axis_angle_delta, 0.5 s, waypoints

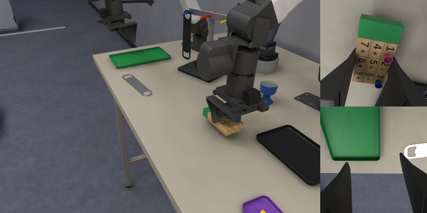R 397 -297 118, -2 -5 -100, -2 100 -5, 75. L 379 199 41, -1 0 -100, -100 10 1, 49. Camera 792 603 428, -42 -73 -54, -86 51 -3

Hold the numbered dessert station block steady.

right position: 0.1 0.7 0.0; rotation: 0.51 -0.82 -0.25 1.1; gripper: 3.3
left position: -0.5 -1.4 -2.0; rotation: 0.14 0.00 -0.99 0.7; gripper: 6.7
